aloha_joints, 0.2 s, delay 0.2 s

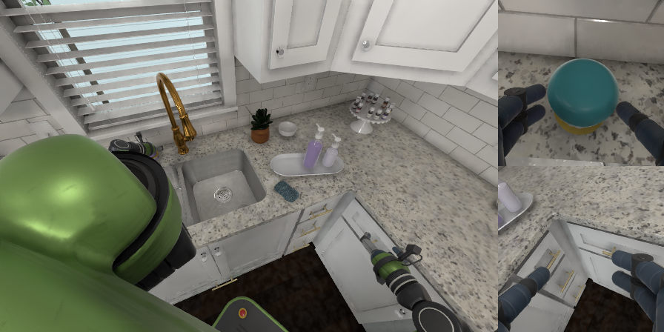R joints 6 -16 138 52 -74 76, 504 -157 1066, 80 8 -60, -1 -99 -15, 63, tips 0 -41 146, 12 39 147, -12 39 147. L joints 75 35 62 51 -77 53, 373 885 965, 35 58 -74, 84 -54 -2, 71, tips 0 45 145, 12 -43 147, -12 -44 147. Torso joints 670. Base. Head 36 49. Camera 95 49 1673, 53 39 -75, 59 -81 0
[1.308, 0.615, 1.079, 0.895, -1.338, 0.922, 0.57, 0.000, 0.045, 0.145, 0.012, -0.043, 0.147, -0.012, -0.044, 0.147, 0.108, -0.280, 2.402, 0.913, -1.293, 1.328, 0.50, 0.000, -0.041, 0.146, 0.012, 0.039, 0.147, -0.012, 0.039, 0.147, 0.670, 0.000, 0.000, 0.000, 0.630, 0.849]

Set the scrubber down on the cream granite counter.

[1.309, 0.602, 1.116, 0.891, -1.354, 0.940, 0.57, 0.000, 0.045, 0.145, 0.012, -0.044, 0.147, -0.012, -0.044, 0.147, 0.108, -0.280, 2.402, 0.913, -1.293, 1.328, 0.49, 0.000, -0.040, 0.145, 0.012, 0.039, 0.147, -0.012, 0.039, 0.147, 0.670, 0.000, 0.000, 0.000, 0.629, 0.850]
